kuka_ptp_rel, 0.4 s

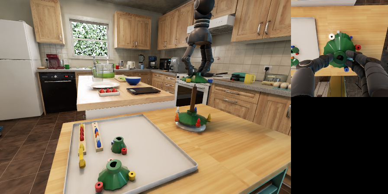R joints 138 48 -132 117 -74 25 -95, 664 -338 278, 0 0 -100, -39 -92 0, 34, tips 0 -29 176, 15 27 177, -15 27 178. Torso joints 663. Base. Camera 370 261 318, 69 -67 -26, -69 -72 3

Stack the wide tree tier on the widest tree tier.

PTP_REL {A1 -0.21, A2 0.95, A3 -0.60, A4 -0.50, A5 -0.24, A6 -0.55, A7 -1.85}
GRIP(19.1)
